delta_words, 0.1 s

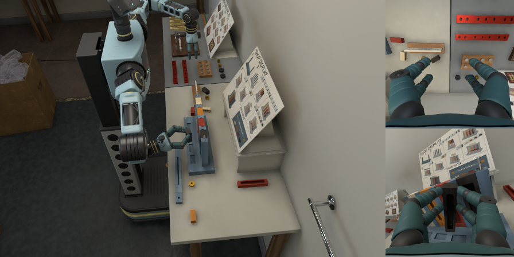R -70 991 891, 92 -11 38, 39 38 -84, 21, tips 18 -18 130, 19 19 131, -19 19 130, -19 -18 130. L -38 940 1477, -1 100 0, -9 0 100, 69, tips 18 43 131, 19 -43 131, -19 -43 131, -19 43 131. Base. Camera 1180, -3 73 68, 100 4 0

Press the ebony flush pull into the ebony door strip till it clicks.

R right 6 down 22 near 23 tipnear 19 cw 5 tipright 5 close 15t500517493i500470485m500473487r500526488 L right 0 close 1t500501500i500500500m500500500r500501500 B500500500
